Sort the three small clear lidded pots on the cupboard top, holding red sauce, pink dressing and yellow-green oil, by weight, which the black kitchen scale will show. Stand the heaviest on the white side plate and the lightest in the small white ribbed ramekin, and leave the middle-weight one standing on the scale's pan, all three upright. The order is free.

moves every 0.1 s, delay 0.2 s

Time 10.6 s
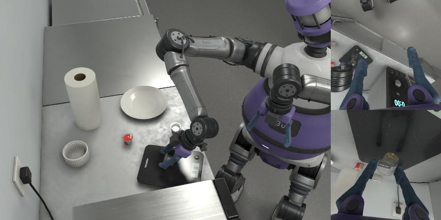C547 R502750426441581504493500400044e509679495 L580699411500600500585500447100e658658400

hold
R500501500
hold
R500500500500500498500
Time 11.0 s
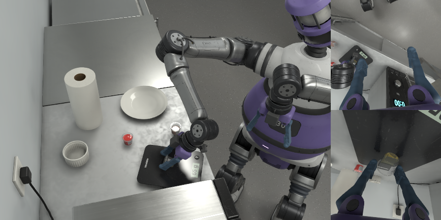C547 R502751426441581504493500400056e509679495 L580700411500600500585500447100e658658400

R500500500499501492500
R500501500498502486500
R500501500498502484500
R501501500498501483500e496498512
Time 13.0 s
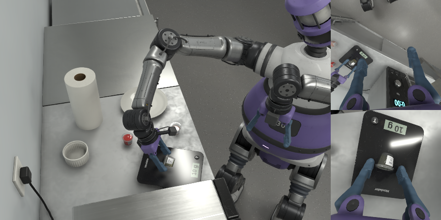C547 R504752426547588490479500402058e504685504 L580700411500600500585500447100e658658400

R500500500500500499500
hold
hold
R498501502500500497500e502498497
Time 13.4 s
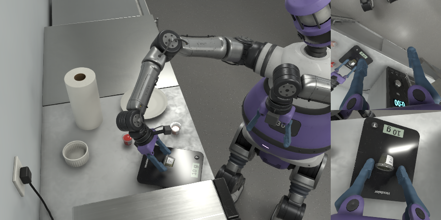C547 R504752426552584488479500402058e504685504 L580700411500600500585500447100e658658400

R496501504499501494500e502497497
R496500503499501495500e501499498
R498500502
hold
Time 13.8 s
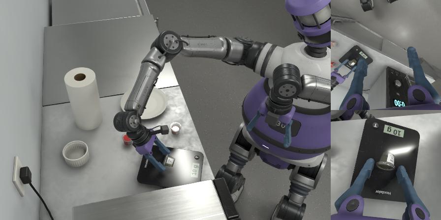C547 R503753427557581487478500402058e504684503 L580699411500600500585500447100e658658400

hold
R499501500500500500484
hold
R500500500
hold
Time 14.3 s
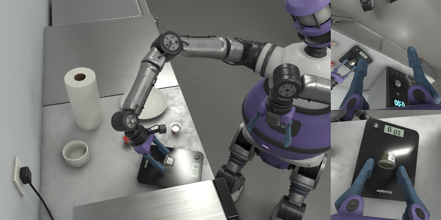C547 R502753427557581487478500402057e504685503 L580700411500600500585500447100e658658400

hold
hold
R500498500
R500493500499499501500
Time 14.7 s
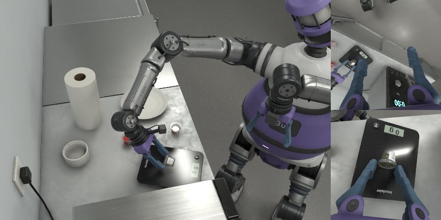C547 R502753427557581487478500402045e504685503 L580700411500600500585500447100e658658400

R500489500499498504500
R500487500499497508500
R500485500499495511500
R499482499498493513500
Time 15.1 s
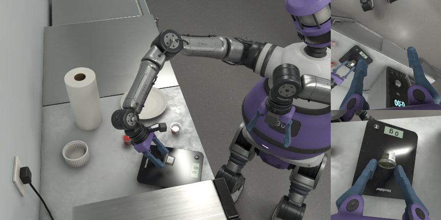C547 R502749427554583488480498402045e505681504 L580700411500600500585500447100e658658400

R499483499498493513500
R499488500498495510500
R500493500499498506500
R500497500500499502500
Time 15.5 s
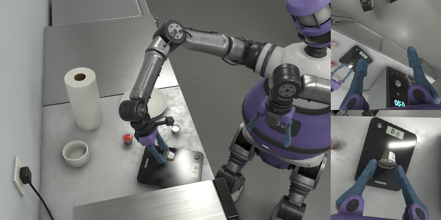C547 R502742427539592489490493401045e508673506 L580700411500600500585500447100e658658400

hold
hold
R498493500499499503500
R494486500499497507500
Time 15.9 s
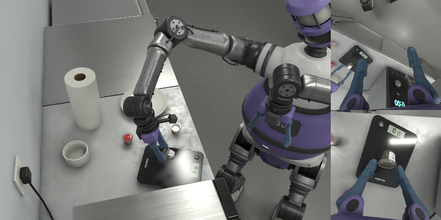C547 R502741427536593490492492401045e508672506 L580700411500600500585500447100e658658400

R483486502498495511500
R471492503498493514500
R464497504498492515500
R462500504498492516500
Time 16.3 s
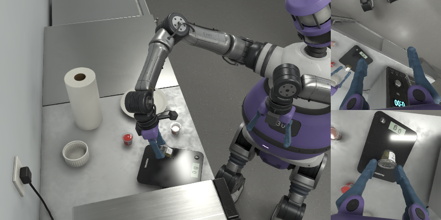C547 R496736427524596489499489401045e510668507 L580699411500600500585500447100e658658400

R461501504497493517500
R460501504497493517500
R461501504497492516500
R461502504497492517500
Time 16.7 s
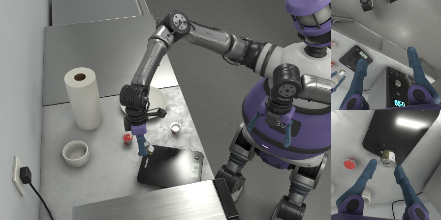C547 R479736429502599487514487402045e510667509 L580700411500600500585500447100e658658400

R461501504497492517500
R461500504498492517500
R461500503498492517500
R461501503497492517500
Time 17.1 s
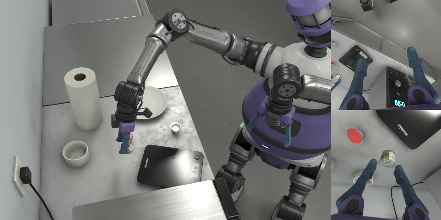C547 R462737431479596482529489405045e509668511 L580700411500600500585500447100e658658400

R461501504497492516500
R461501504497492516500
R461501504497493516500
R461500504497494515500
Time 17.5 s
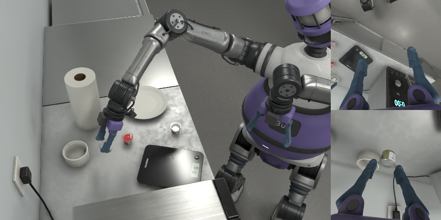C547 R444737433458587475543495410045e507670514 L580700411500600500585500447100e658658400

R462500504498496509500
R465501504
R474502503
R484501502
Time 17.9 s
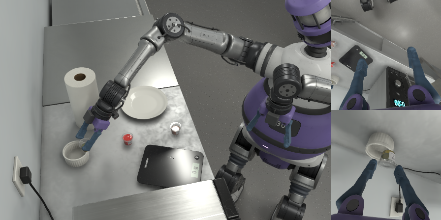C547 R427737435446578469550500414045e505676513 L580699411500600500585500447100e658658400

R493499501
hold
R500500499
hold
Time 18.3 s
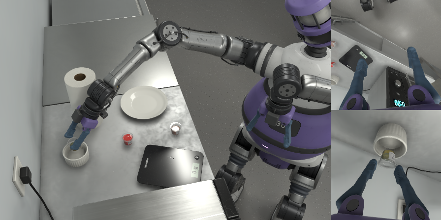C547 R421737436446578468550500414045e504679511 L580700411500600500585500447100e658658400

hold
hold
hold
hold
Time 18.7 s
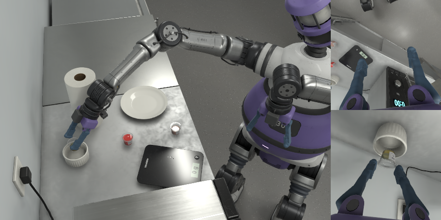C547 R421737435446578468550500414045e504679511 L580700411500600500585500447100e658658400

hold
hold
R500509500
R500519500
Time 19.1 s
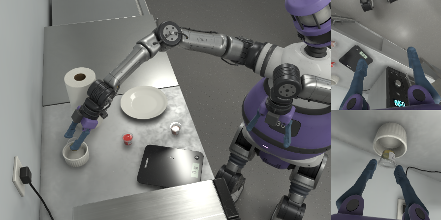C547 R421738435446578468550500414045e504679511 L580700411500600500585500447100e658658400

R500524500
R500523500
R500518500
R500511500
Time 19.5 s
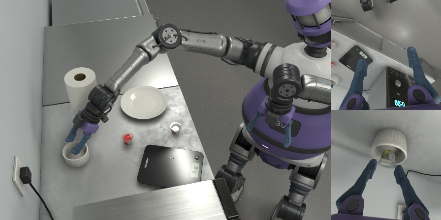C547 R421746435446578469550500414045e503682510 L580700411500600500585500447100e658658400

R500505500
R500502500500500500510
R500501500500500500503
hold
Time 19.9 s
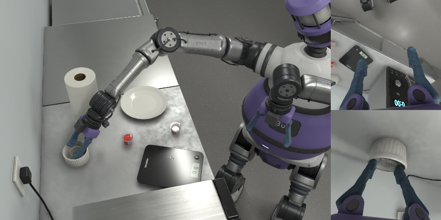C547 R421750435446578468550500414045e503684509 L580700411500600500585500447100e658658400

hold
hold
hold
hold
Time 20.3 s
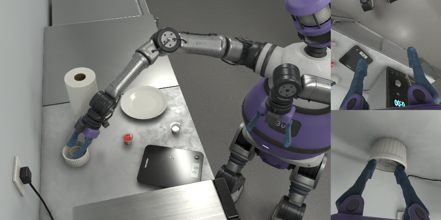C547 R421750435446578468550500414048e503684509 L580700411500600500585500447100e658658400

R500494500
R501488500
R500482499
R500481500
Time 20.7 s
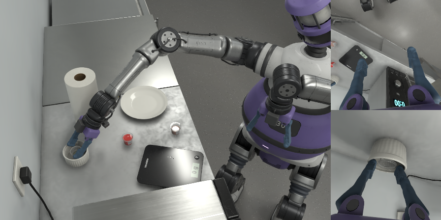C547 R421749435446578469550500414048e503683510 L580700411500600500585500447100e658658400

R500487500
R500495500
hold
hold
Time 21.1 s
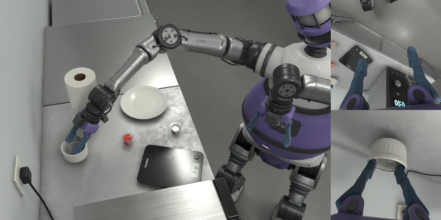C547 R421743435446578468550500414048e503681510 L580700411500600500585500447100e658658400

R501504500
R501510500
R500513500
R500512500
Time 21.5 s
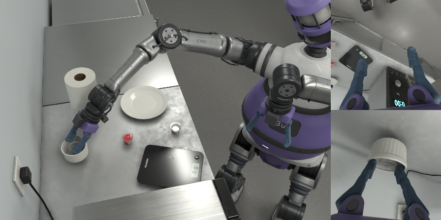C547 R421744435446578468550500414048e503682510 L580700411500600500585500447100e658658400

R500508500
R501506500
R500505500
R500505501
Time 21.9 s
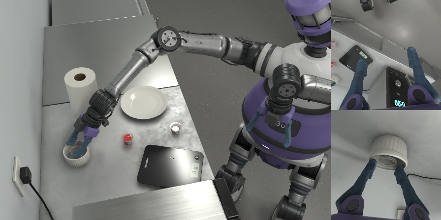C547 R421749435446578468550500414048e503683509 L580699411500600500585500447100e658658400

hold
hold
R500505501502500500495
hold
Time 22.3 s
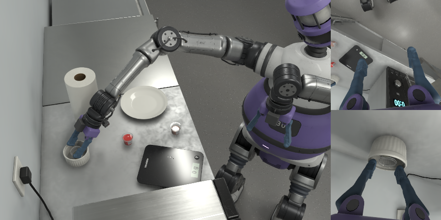C547 R421749435446578468550499414048e503683510 L580699411500600500585500447100e658658400

hold
R499505501
R499505501501500500503
hold
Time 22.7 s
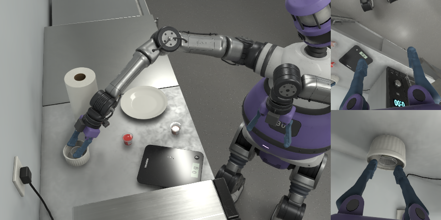C547 R421749435446578468550500414043e503683509 L580699411500600500585500447100e658658400

hold
R500503500
R500501500
R500498500
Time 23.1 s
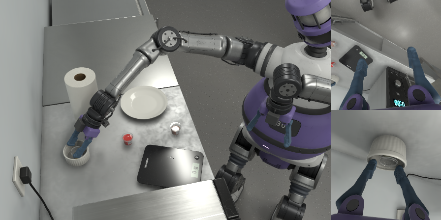C547 R421749435446578468550499414046e503683509 L580699411500600500585500447100e658658400

R500494500
R500488500
R500486500
R500491500
